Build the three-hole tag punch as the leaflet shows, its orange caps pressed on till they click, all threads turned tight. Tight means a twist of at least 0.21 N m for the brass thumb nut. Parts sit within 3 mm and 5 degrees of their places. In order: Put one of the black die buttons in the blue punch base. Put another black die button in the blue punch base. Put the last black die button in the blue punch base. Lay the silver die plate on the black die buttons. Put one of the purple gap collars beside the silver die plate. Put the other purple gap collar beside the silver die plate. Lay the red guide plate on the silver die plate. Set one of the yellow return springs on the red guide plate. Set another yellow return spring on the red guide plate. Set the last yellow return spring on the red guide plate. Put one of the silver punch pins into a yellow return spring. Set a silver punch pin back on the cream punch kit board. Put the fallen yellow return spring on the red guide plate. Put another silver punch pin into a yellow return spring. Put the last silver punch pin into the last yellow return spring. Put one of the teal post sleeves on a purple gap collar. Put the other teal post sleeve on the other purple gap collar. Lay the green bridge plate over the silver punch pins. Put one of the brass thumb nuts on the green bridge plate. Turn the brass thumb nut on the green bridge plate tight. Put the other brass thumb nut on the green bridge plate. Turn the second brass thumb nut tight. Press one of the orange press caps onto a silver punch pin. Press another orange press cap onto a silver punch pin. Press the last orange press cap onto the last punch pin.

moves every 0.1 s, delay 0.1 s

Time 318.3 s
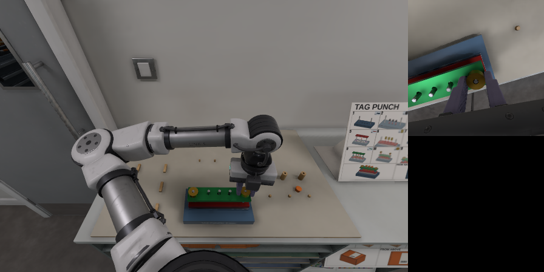C542 R534619318500600500595500469029e445575317 E500542

R500500501500553499500e499498499
R500501501500554499500
R500500501500551499510e500514502
R500500501500534499509
R501500501500515499500
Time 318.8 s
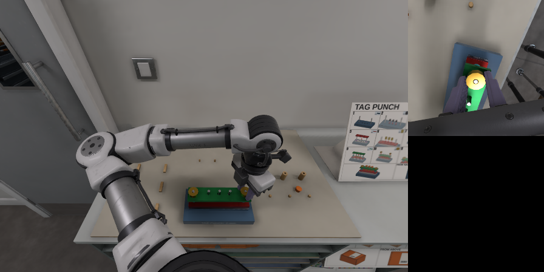C542 R534619318499600500538501407032e445578318 E500542

hold
hold
hold
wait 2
R499501500500479500500
R499500499500457501500e496487497
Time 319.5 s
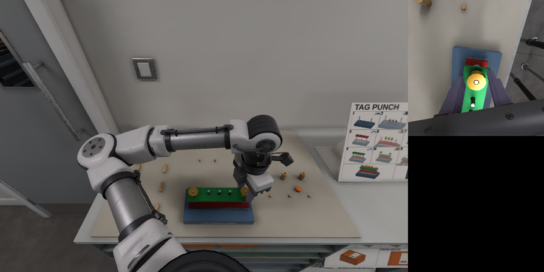C542 R534619318500600500537500407038e445578318 E500542

R500500499500447501500
R500500499500446500500e497481495
R500500500500446500500
R499500500500446500500e498481494
R500500500500446500500
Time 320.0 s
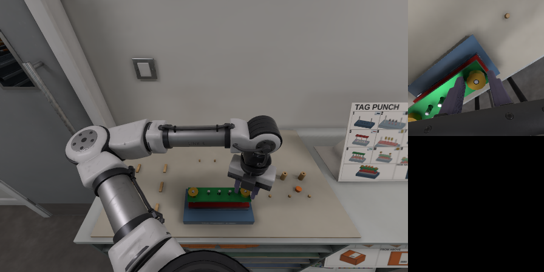C542 R534619318500600500598500478038e444569315 E500542

R500500500500447500500e499480494
R500499500499447500500
R500500500499446501500e499479494
R500500500500446501500
R500500500500447501500e500476492
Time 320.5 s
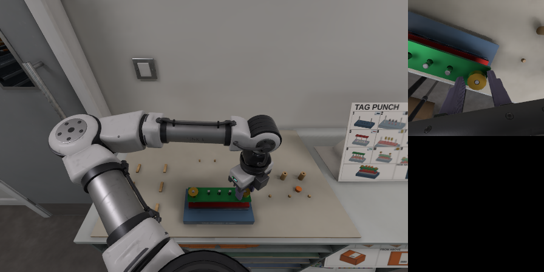C542 R534619318500600500572500569038e444558312 E500542

R500500500500447500500
R500500500500446500500e500494497
R500500500500446501500
R500500500500447501500e500501501
R500499500500447500500e499502500
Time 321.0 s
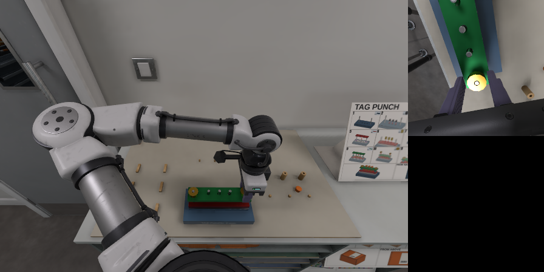C542 R534619318500600500482500598038e444552310 E500542

R500500500500447500500e499499499
R500500500500446501500e500501501
R500500500500446501500e500501501
R500500500500447500500e499505501
R500500500500447500500
